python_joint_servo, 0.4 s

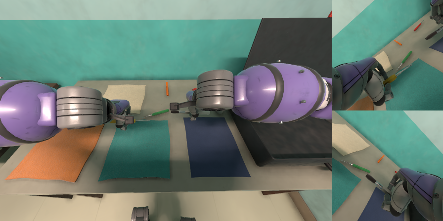R joints 110 43 -87 133 46 -96 84, 454 -100 134, 0 -10 -99, 100 1 0, 4, tips 19 33 106, 19 59 107, 6 45 64, -10 42 58. L joints 108 58 -87 143 44 -89 85, 419 149 124, 0 3 -100, -100 -1 0, 4, tips 18 -33 107, 19 -59 108, 6 -45 64, -10 -43 57. Torso joints 395. Base. Head 0 49. Camera 175 0 472, 66 0 -75, 0 -100 0
right.servo_j([1.926, 0.747, -1.516, 2.314, 0.806, -1.675, 1.472])
right.gripper.move(0.004)
right.move_thumb(0.019, 0.033, 0.106)
right.move_index(0.019, 0.059, 0.107)
right.move_middle(0.006, 0.045, 0.064)
right.move_ring(-0.010, 0.042, 0.058)
left.servo_j([1.880, 1.011, -1.525, 2.493, 0.764, -1.553, 1.476])
left.gripper.move(0.004)
left.move_thumb(0.018, -0.033, 0.107)
left.move_index(0.019, -0.059, 0.108)
left.move_middle(0.006, -0.045, 0.064)
left.move_ring(-0.010, -0.043, 0.057)
torso.move(0.395)
base.move(0.000, 0.000, 0.000)
head.move(0.001, 0.852)

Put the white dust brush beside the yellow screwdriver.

right.servo_j([1.926, 0.744, -1.516, 2.312, 0.806, -1.676, 1.473])
right.gripper.move(0.000)
right.move_thumb(0.019, 0.035, 0.105)
right.move_index(0.018, 0.056, 0.106)
right.move_ring(-0.010, 0.041, 0.059)
left.servo_j([1.880, 1.014, -1.525, 2.492, 0.764, -1.550, 1.475])
left.gripper.move(0.000)
left.move_thumb(0.018, -0.035, 0.105)
left.move_index(0.019, -0.056, 0.106)
base.move(-0.030, -0.064, 0.002)
